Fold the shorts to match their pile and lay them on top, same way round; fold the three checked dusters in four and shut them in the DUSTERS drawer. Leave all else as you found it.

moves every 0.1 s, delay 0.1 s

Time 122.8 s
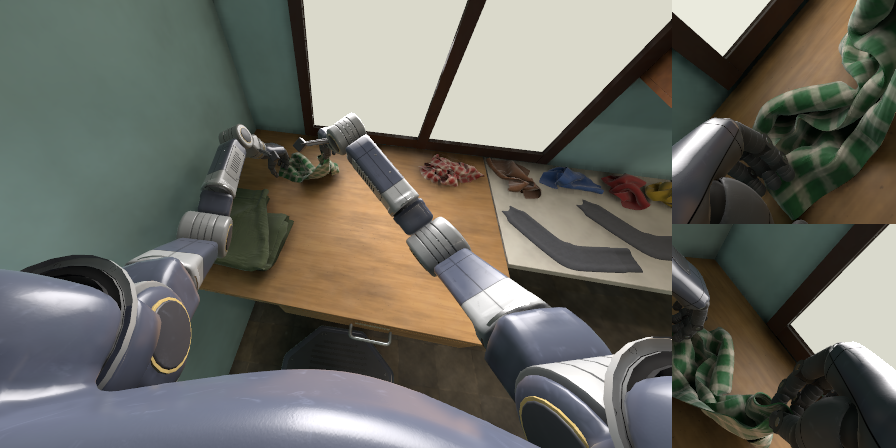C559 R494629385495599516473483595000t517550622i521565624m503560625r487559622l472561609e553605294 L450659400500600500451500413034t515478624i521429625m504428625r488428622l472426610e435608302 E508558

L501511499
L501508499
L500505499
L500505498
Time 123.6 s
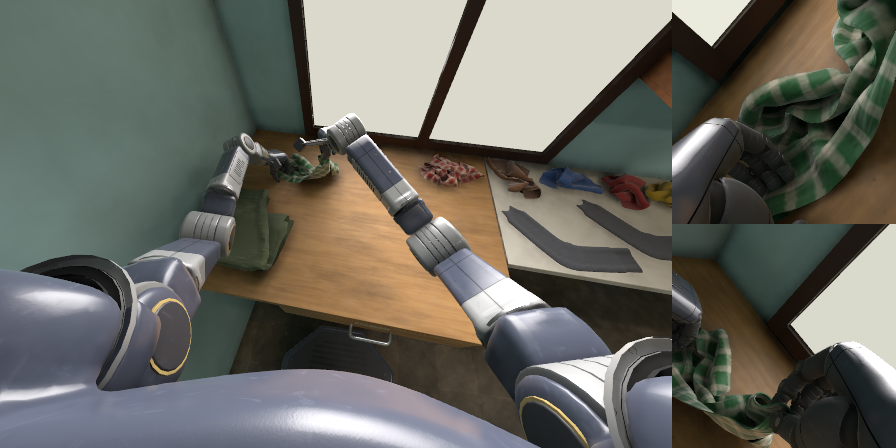C558 R494629385495599516473483595000t517550622i521565624m503560625r487559622l472561609e553605294 L450665401500600501451501413034t515478624i521429625m504429625r488428622l472426610e436609302 E508558

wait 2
Lt500495500i500504500m500504500r500506500l500504500
Lm500505500
Li500504500r500506500l500505500
Lt500496500i500504500m500504500r500506500l500505500
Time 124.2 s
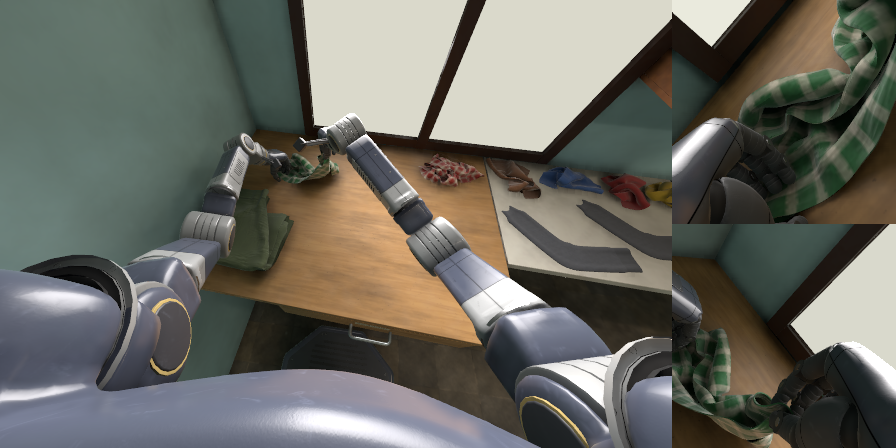C558 R494629385495599516473483595000t517550622i521565624m503560625r487559622l472561609e553605294 L450665401500600501451501413026t515474624i521432625m504433625r487433622l472429610e436609302 E508558

Lt500497500i500504500m500504500r500506500l501506500
Lt500496500i500504500m500504500r500506500l501506500
Lt500496500i500504500m500504501r500506499l500506500
L500501498t500496500i500504500m500503501r500506500l500506500
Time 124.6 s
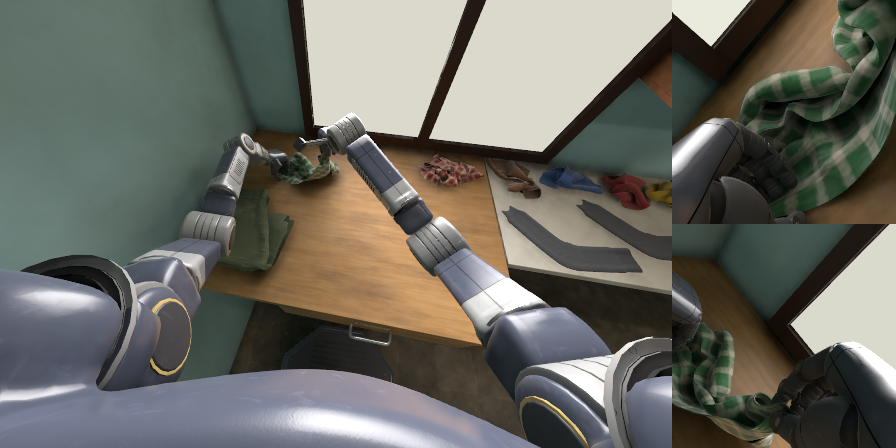C558 R494629385495599516473483595000t517550622i521565624m503560625r487559622l472561609e553605294 L450665401500600501451501413018t515470624i521437625m504438624r487439622l473436610e436609302 E508558

Lt500496500i500504500m500504501r500506500l500506500
Lt500496500i500505500m500504500r500505500l500506500
Lt500496500i500505500m500504500r500506500l500506500
Lt500495500i500505500m500504500r500506500l500506500
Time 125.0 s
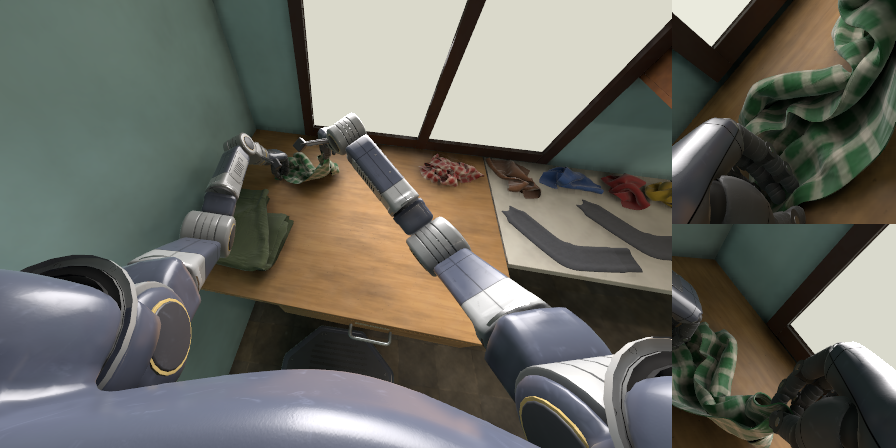C558 R494629385495599516473483595000t517550622i521565624m503560625r487559622l472561609e553605294 L450665401500600501451501413008t515466624i521441625m504443625r487446622l472443610e436609302 E508558

Lt500495500i500505500m500504500r500506500l500506499
Lt500494500i500506500m500504501l500505499
Lt500493499i500507499m500505500
Lt500497499i500508498m500506499
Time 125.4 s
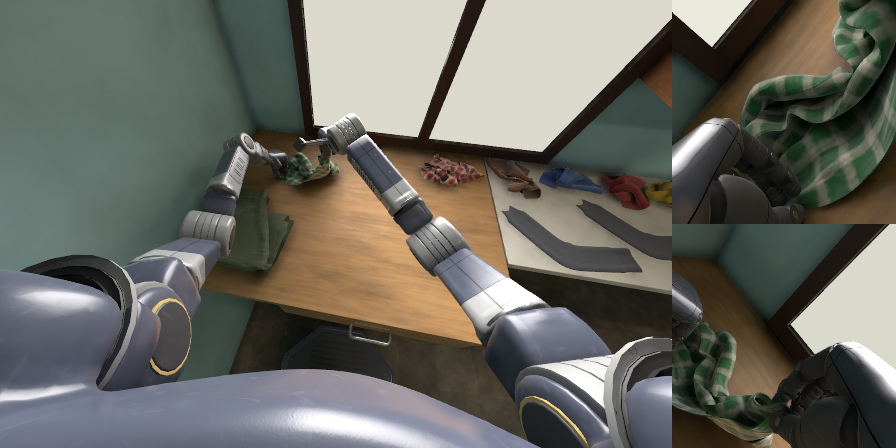C558 R494629385495599516473483595000t517550622i521565624m503560625r487559622l472561609e553605294 L450665401500600501451501413003t515464626i521445626m504446626r487452622l472450609e436609302 E508558

L500503497i500504499m500507499
Lt500487496i500506498m500503498
Lt502473490i499512495m500505497
Lt504461482i498519491m501507495
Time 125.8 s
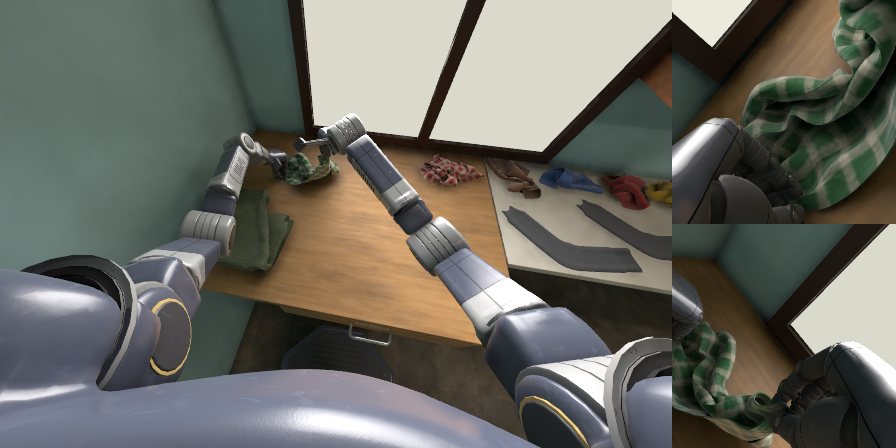C558 R494629385495599516473483595000t517550622i521565624m503560625r487559622l472561609e553605294 L450665401500600501451501413000t515463625i521448626m504450625r487453622l472451609e436609302 E508558

Lt505460479i497522489m501509495
Li497522489
Li497523489
hold
Lm501510495
Lt505461479
hold
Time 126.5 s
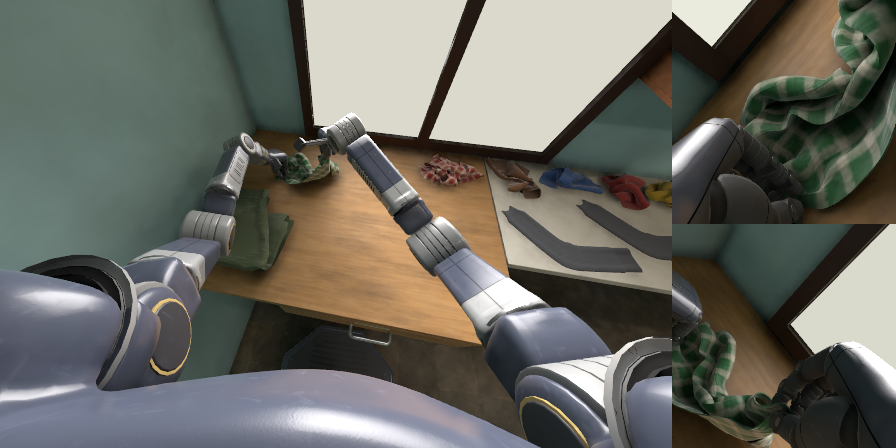C558 R494629386495599516473483595000t517550622i521565624m503560625r487559622l472561609e553605294 L450665401500600500451500413000t516460625i522447626m505450625r487453622l472451609e436609302 E508558

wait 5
R501499499 L501500498
R501498499 L501496498
R502497499 L501490498
R502496499 L500485498
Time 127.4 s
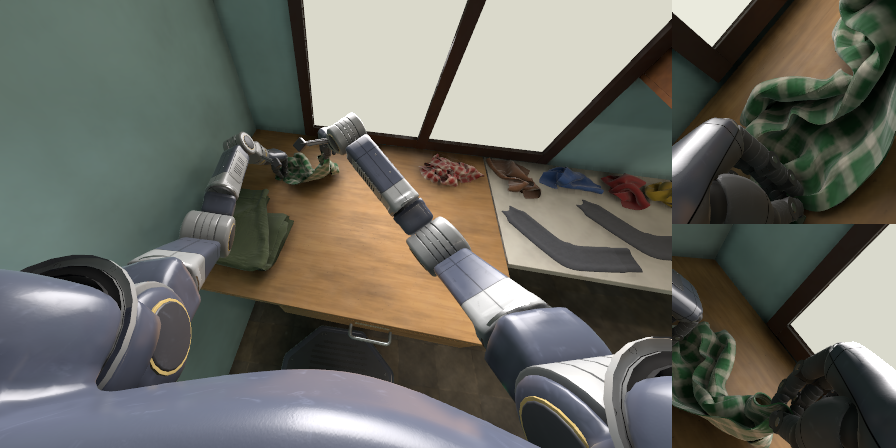C558 R495629385495599516473483595000t517550622i521565624m503560625r487559622l472561609e553604294 L450665401500600500451500413000t516460625i522447626m506450625r487453622l472451609e436609302 E508558

R502496498 L500482497
R503496497500501500500 L499480495501500500500
R504497496500503500500 L498478492502499499500e491505493
R505499495501504500500 L496477490503498498500e490507490
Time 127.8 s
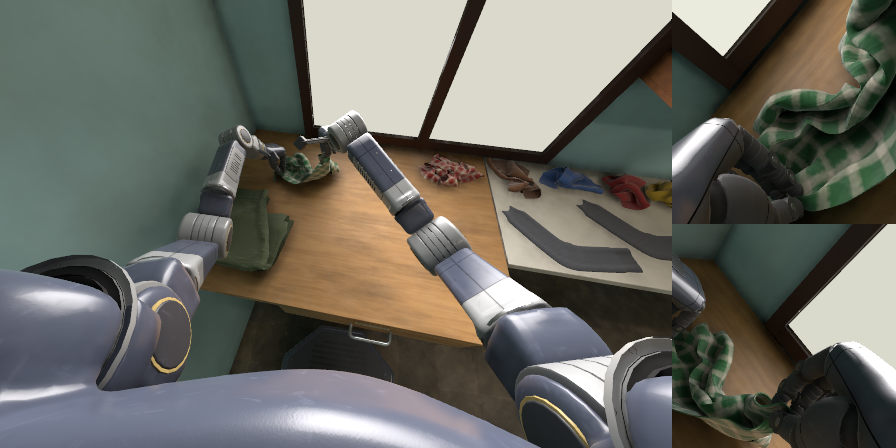C558 R495627385495599516474483595000t517550622i521565624m503560625r487559622l472561609e554604294 L449657400500600501451501413000t516460625i522447626m506450625r487453622l472451609e434609301 E508558

R505499494500504500500 L496476490504498498500
R505498493500504500500 L496476490504498498500
R505498494500504500500 L495476490503498498500
R505499494500504500500 L496477490503498499500
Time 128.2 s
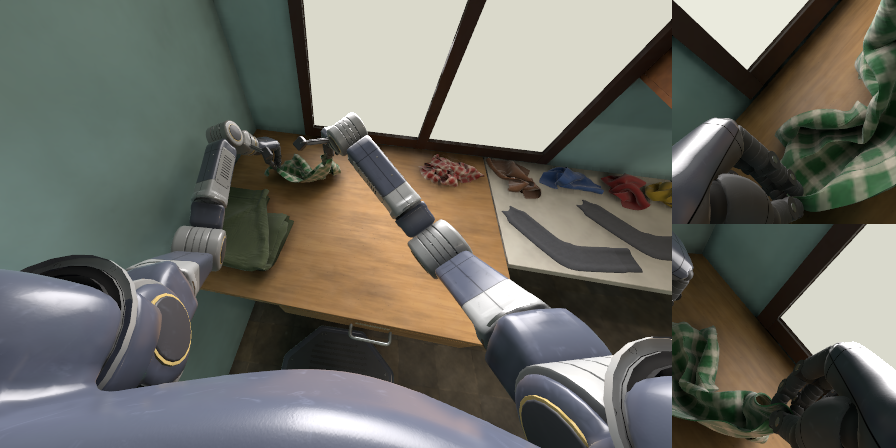C558 R497627383496598517480482596000t517550622i521565624m503560625r487559622l472561609e554606293 L447647396503600507454507411000t516460625i522447626m506450625r487453622l472451609e431614295 E508558

R504499494500504500500 L496477489503498499500
R504498494500504500500 L496476489503499498500
R505498494500503500500 L495476490503499498500
R505498495500503500500 L496478490503498498500
